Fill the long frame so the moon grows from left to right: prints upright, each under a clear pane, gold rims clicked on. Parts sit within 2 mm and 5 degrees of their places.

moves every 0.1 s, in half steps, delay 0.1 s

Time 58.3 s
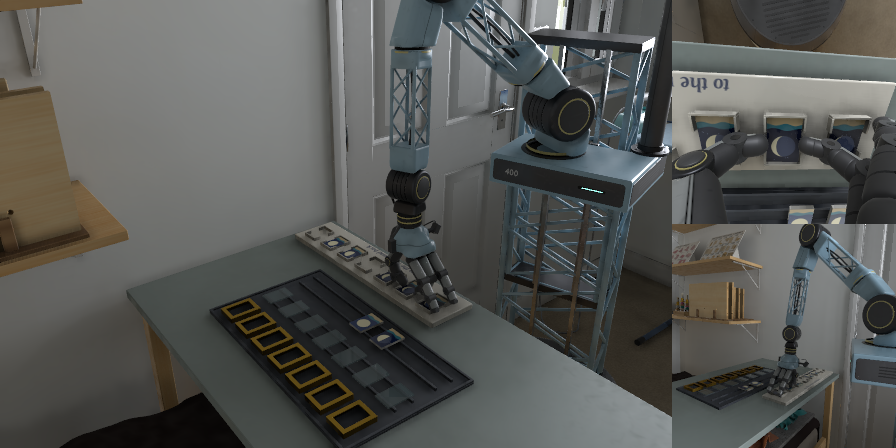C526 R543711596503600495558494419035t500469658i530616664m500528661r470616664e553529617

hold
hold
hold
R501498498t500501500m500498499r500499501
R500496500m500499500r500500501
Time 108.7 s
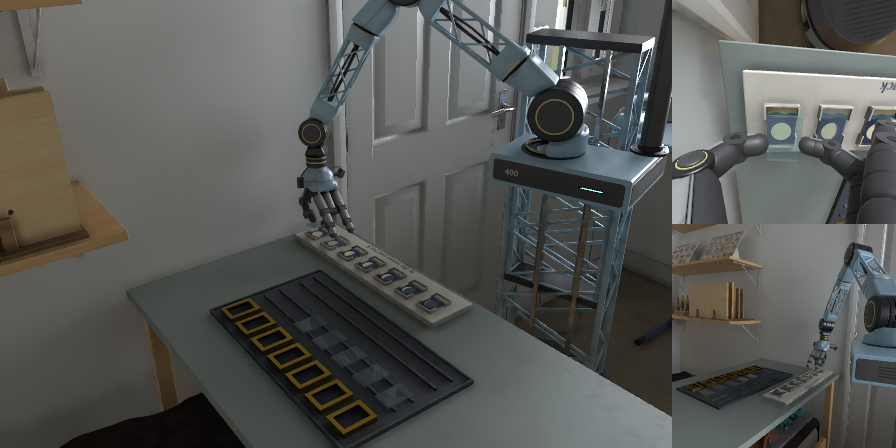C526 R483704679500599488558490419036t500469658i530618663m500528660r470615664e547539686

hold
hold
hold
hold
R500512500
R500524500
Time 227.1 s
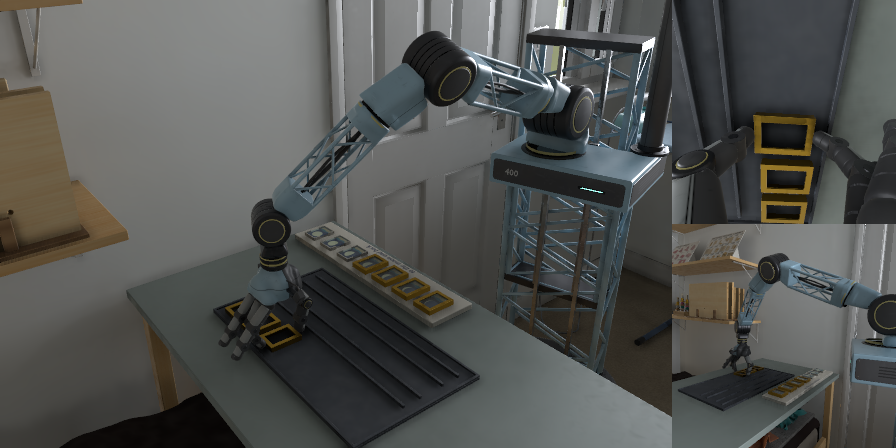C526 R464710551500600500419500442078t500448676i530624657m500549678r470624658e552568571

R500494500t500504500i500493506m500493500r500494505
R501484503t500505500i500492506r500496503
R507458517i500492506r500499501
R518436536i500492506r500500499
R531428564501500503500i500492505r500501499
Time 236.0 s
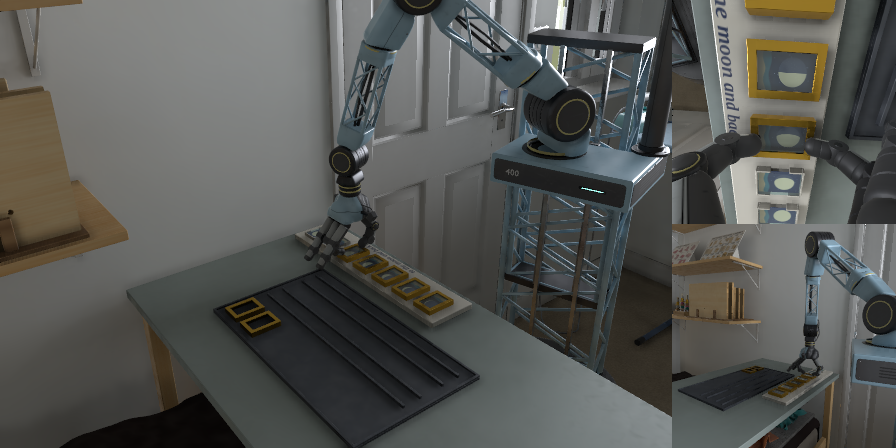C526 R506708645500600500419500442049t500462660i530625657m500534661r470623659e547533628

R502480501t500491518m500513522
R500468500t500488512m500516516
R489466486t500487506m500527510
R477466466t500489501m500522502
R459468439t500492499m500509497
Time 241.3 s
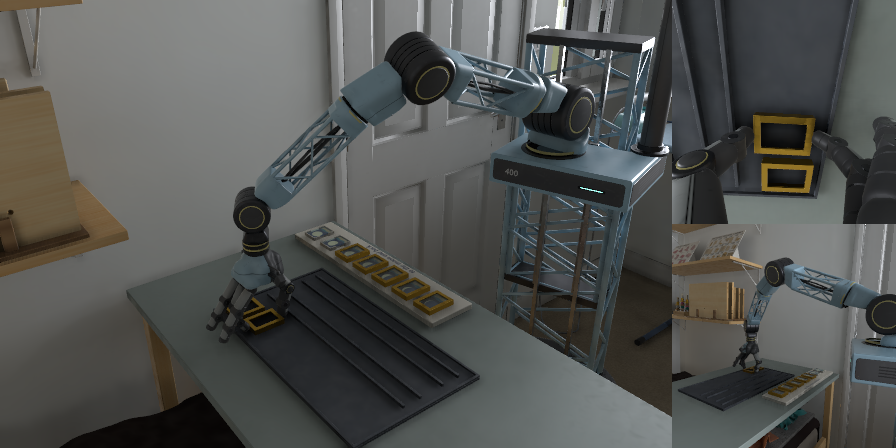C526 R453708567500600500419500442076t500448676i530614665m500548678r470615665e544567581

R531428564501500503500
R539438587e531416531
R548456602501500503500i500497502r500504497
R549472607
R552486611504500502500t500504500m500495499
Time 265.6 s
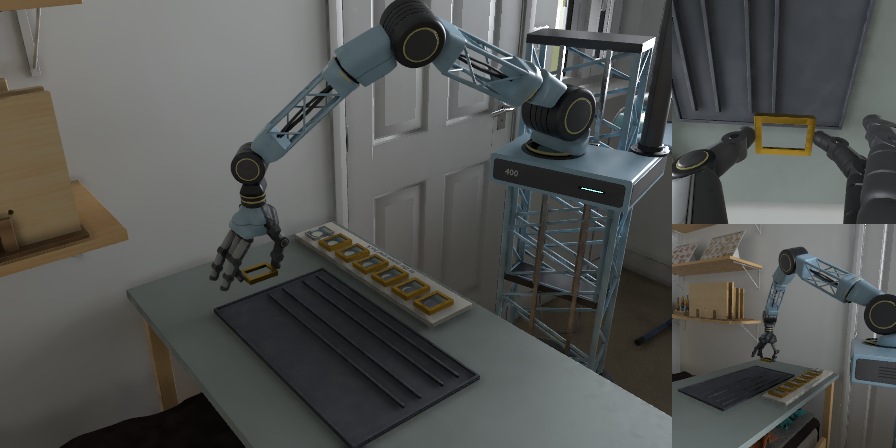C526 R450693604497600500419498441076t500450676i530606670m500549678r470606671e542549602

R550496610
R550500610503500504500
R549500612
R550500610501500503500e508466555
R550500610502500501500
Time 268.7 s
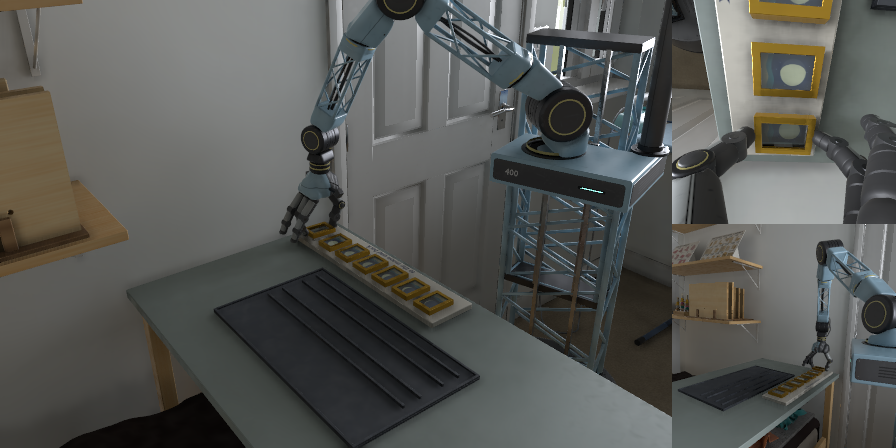C526 R483706679497600502419498442076t500449676i530605671m500549678r470606671e539540647

R502506501499500497500
R503504499
hold
hold
hold
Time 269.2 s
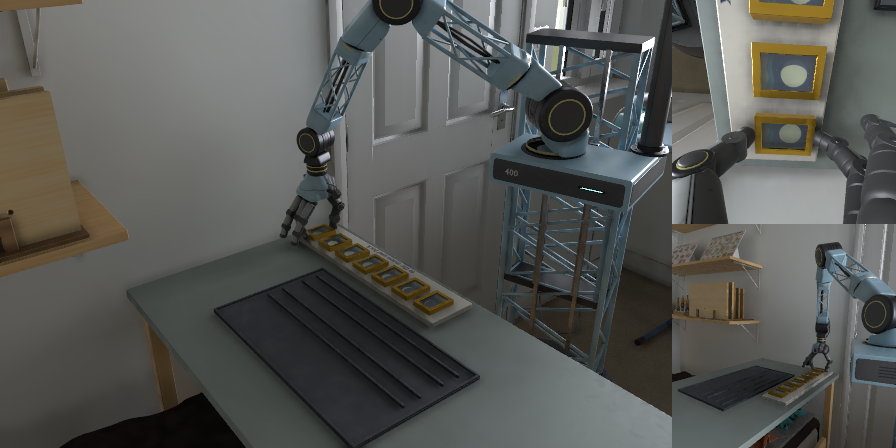C526 R483707679499600501418499442077t500449676i530605671m500550679r470606671e538541647

Rt500502500m500496500
Rt500501500m500500501
Rt500499500m500501500
Rt500499500
Rt500498500m500501500
Rt500498500m500501500
Rt500496500m500503500
Rt500497500
Ri500509495m500502500r500508495
Ri500513492r500513491
R500496500i500514490r500514490
R500490500i500510492r500511491
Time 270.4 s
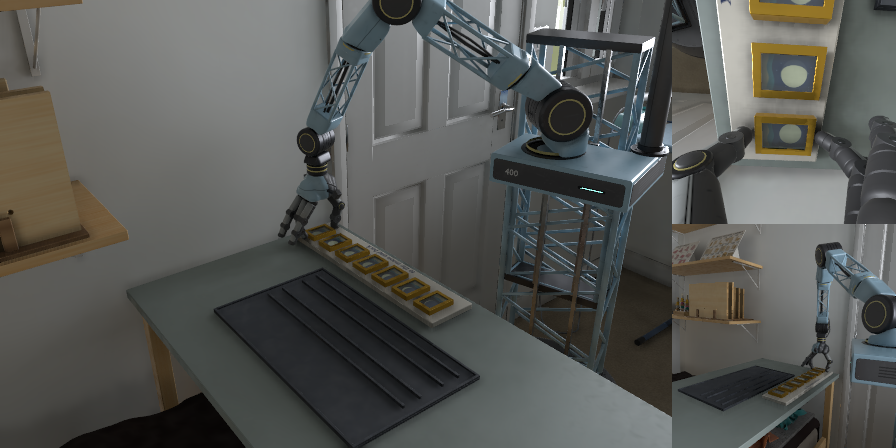C526 R483707679499600501418499442084t500445676i530617664m500553679r470616664e538541647

R500484500i500507494r500507494
R500484500r500505496
R500486500
Ri500502499
hold
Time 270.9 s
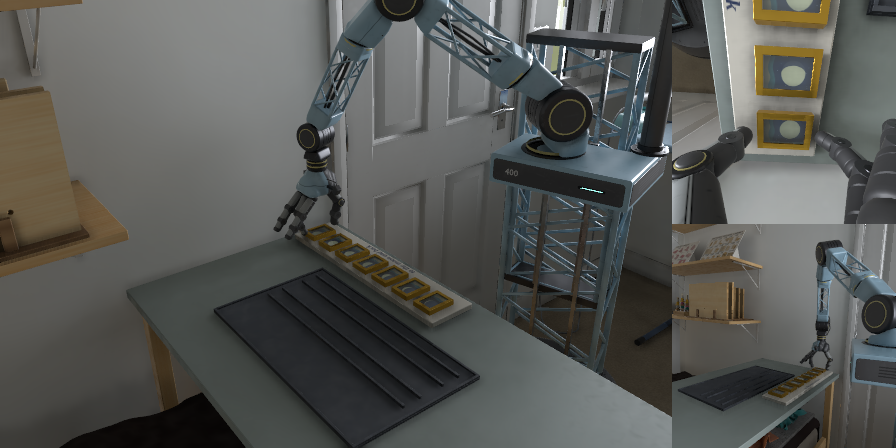C526 R483703679499600501418499442084t500445676i530624658m500553679r470625657e540538647

hold
R496502498498500499500t500502500m500499500
R495502497t500505500m500495500
R496504500499500497500t500509496m500492497
R498504499t500511491m500489492
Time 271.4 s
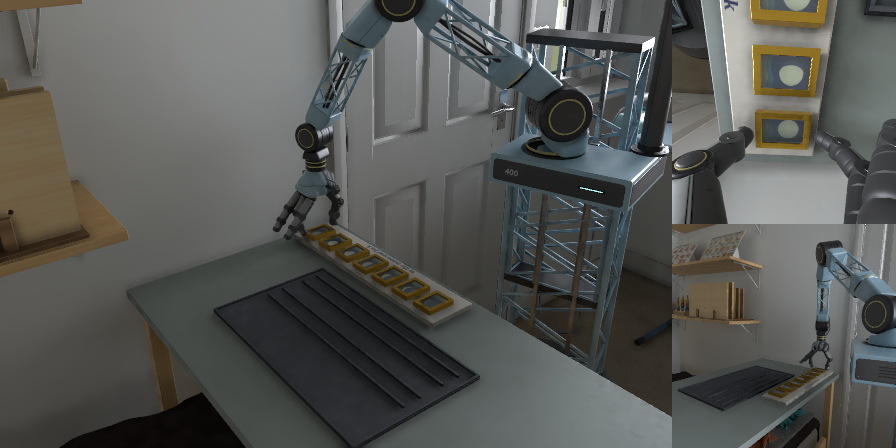C526 R483704679500600500418500442077t500449675i530624658m500549678r470625657e539539647

R500504500t500512486m500489487
R500504500t500508489m500495492
R500504500t500504494m500496493
R500504500m500497494
R500506500t500500499
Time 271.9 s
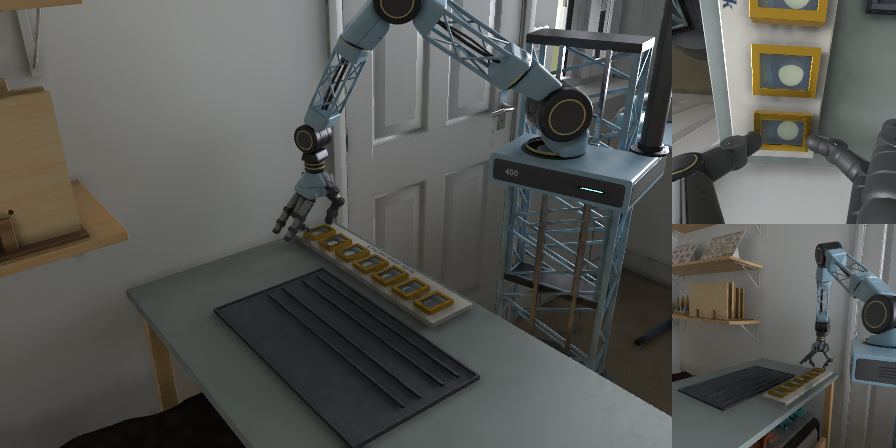C526 R482705679500600500418500442052t500462662i530624658m500537665r470625657e539540647

R500508500t500500498
R501510498t500501500m500499500
R501510498t500500503i500498501m500496499r500496504
R500512500t500500499i500501499m500500499r500501500
R500516500t500500499i500503498m500501500
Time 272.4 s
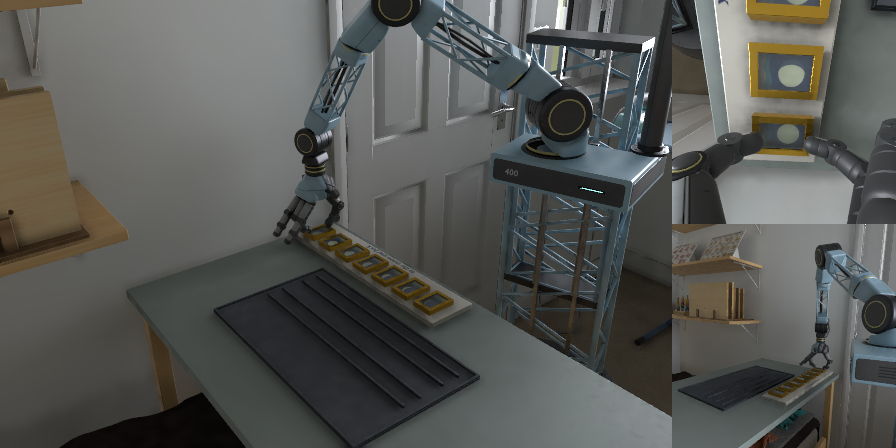C526 R482708678500600500418500442047t500462661i530620661m500533661r470623658e537542648

R500522500i500503497
R502528501t500499499i500503497
R502536501m500503502
R501542498t500500501m500503503
Rm500502504
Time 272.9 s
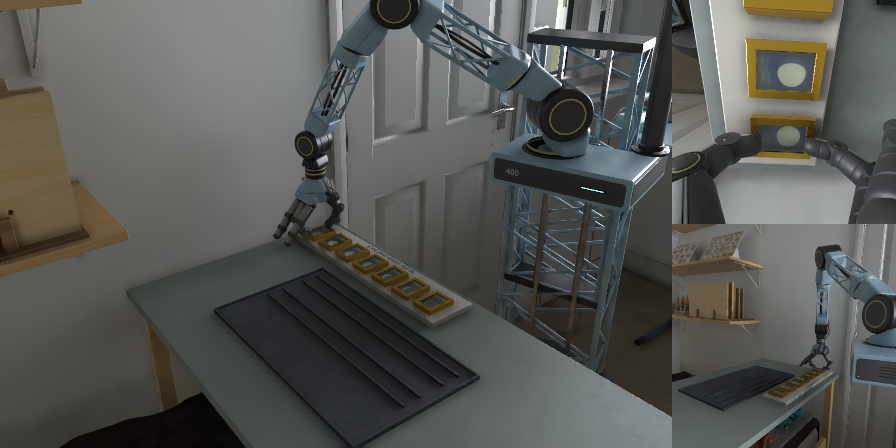C526 R482709679500600500418500442049t500461656i530624657m500534657r470624658e536544648

R503538499m500503506
Rt500502504m500503507
Rt500502505m500503508
R503534499t500501508m500505510
R503518499t500496513m500509515
R503498499t500493516m500511519
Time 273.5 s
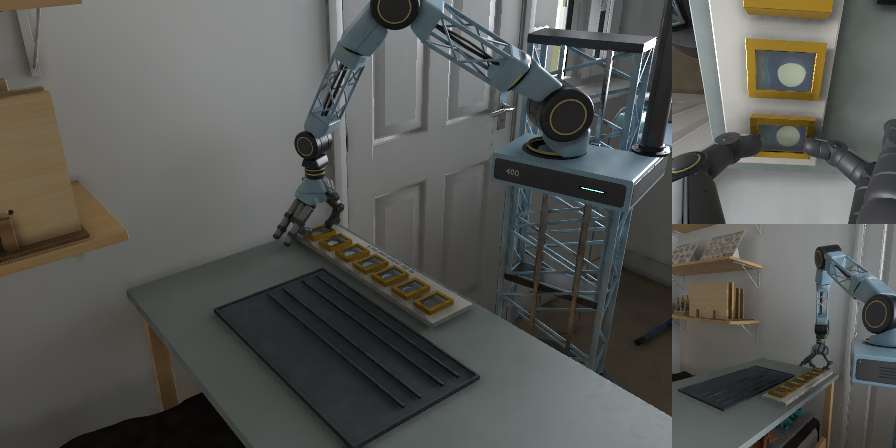C526 R482708678500600500418500442048t500462659i530624657m500533661r470624658e537543648

R502480501t500490518m500519523
R504464500t500487513m500520517
R507444499t500486507m500529511e529462483
R513424496t500489501m500521501e541448476
R531406495t500492499m500507497e557432479
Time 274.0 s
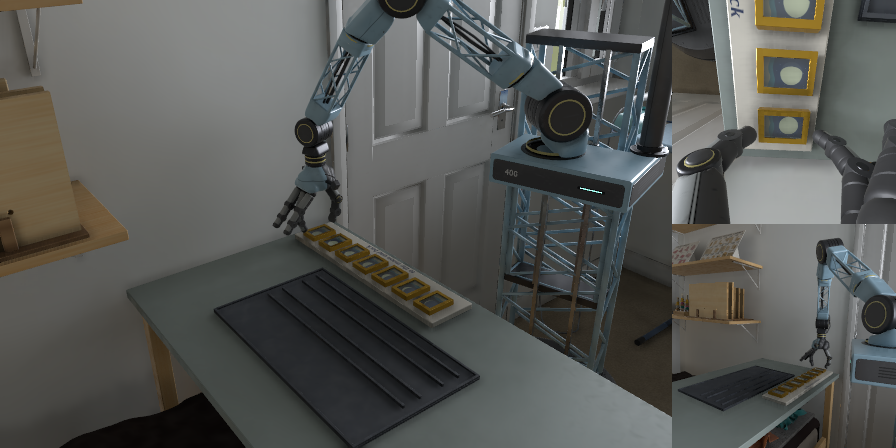C526 R484696678500600500418500442087t500446678i530624657m500557683r470624658e544534645

R545404495t500496498m500499496e568426485
R556416495m500496497e570430486
R560432492t500499499m500498498
R553454493
R538474496
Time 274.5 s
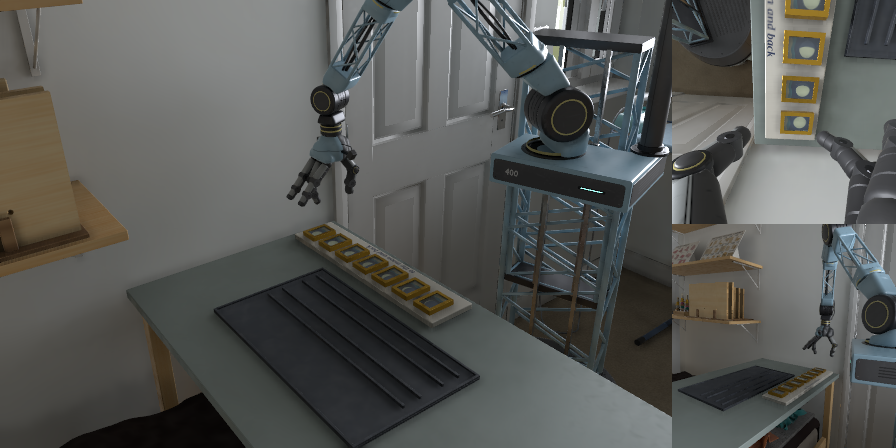C526 R497676677499600500418499442089t500442676i530624657m500555678r470624658e561517642

R520490496
hold
hold
hold
hold
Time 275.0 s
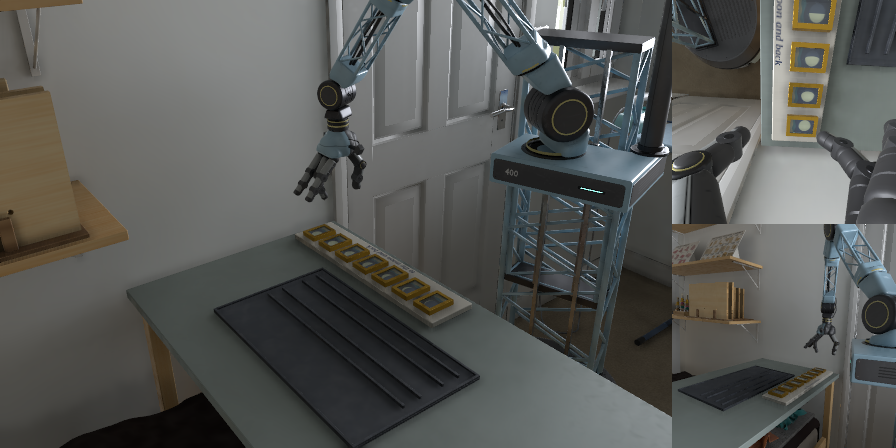C526 R500674676500600500418500442090t500442676i530624657m500556678r470624658e563515642

hold
hold
hold
hold
hold
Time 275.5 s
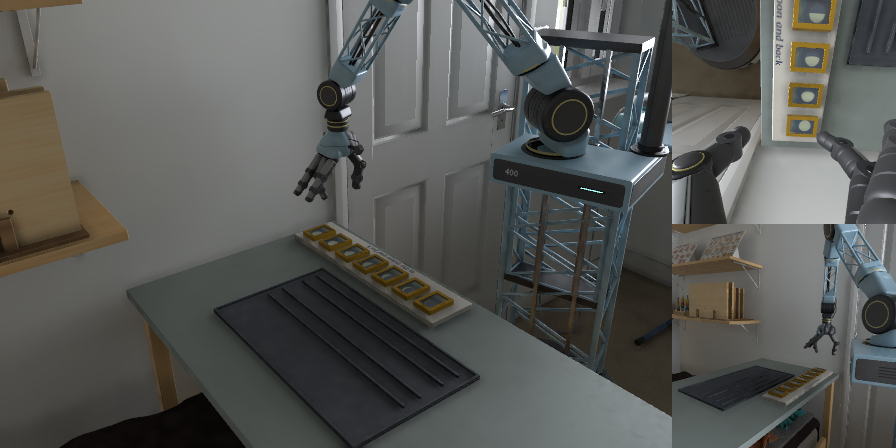C526 R500674676500600500418500442090t500442676i530624657m500556678r470624658e563515642

hold
hold
hold
hold
hold
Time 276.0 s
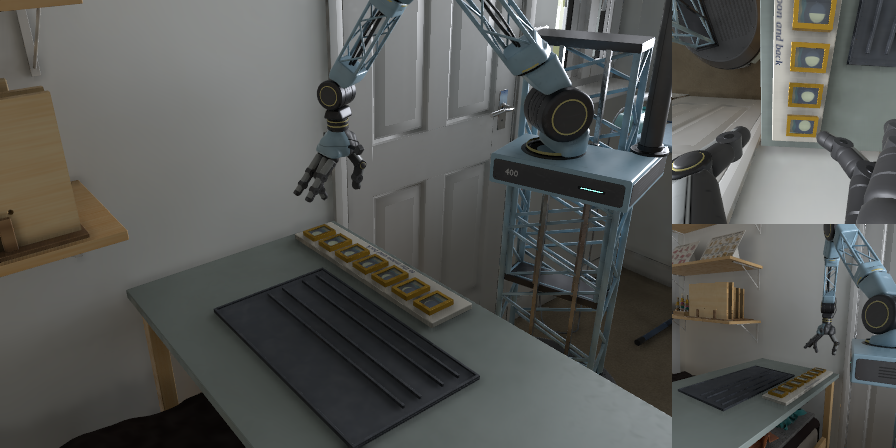C526 R500674676500600500418500442090t500442676i530624657m500556678r470624658e563515642

done
